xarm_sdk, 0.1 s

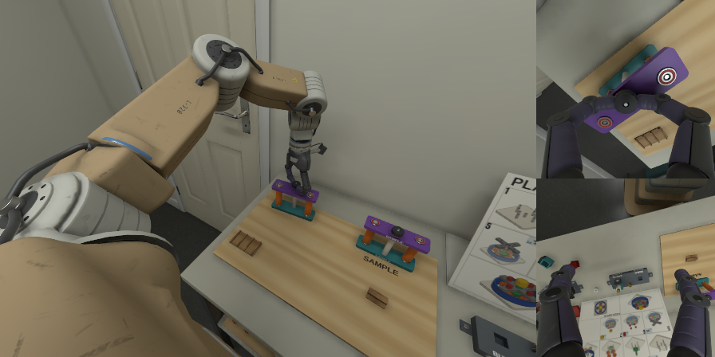R 337 -231 308, 0 0 -100, 0 100 0, 126, tips 0 -74 146, 0 74 147. L 484 384 106, 1 0 -100, -31 -95 -1, 19, tips 0 19 128, 0 -17 128. Base. Head 48 39. Camera 81 64 549, 52 58 -63, 75 -67 0
right.set_servo_cartesian([337.3, -231.2, 308.0, -180.0, -0.2, -180.0])
right.set_gripper_position(850)
right.move_thumb(0.0, -74.4, 146.1)
right.move_index(0.0, 73.6, 146.7)
left.set_servo_cartesian([483.6, 384.1, 106.2, -179.7, -0.4, -18.1])
left.set_gripper_position(131)
left.move_thumb(0.0, 18.6, 127.6)
left.move_index(0.0, -17.4, 128.2)
base.move(0.0, 0.0, 0.0)
head.move(48.2, 38.6)

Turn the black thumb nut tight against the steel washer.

right.set_servo_cartesian([337.2, -231.1, 308.2, -180.0, -0.1, -180.0])
left.set_servo_cartesian([482.3, 384.0, 102.8, -179.7, -0.2, -18.3])
left.set_gripper_position(31)
left.move_thumb(0.0, -4.4, 113.7)
left.move_index(0.0, 17.4, 102.6)
base.move(0.0, 0.1, 0.0)
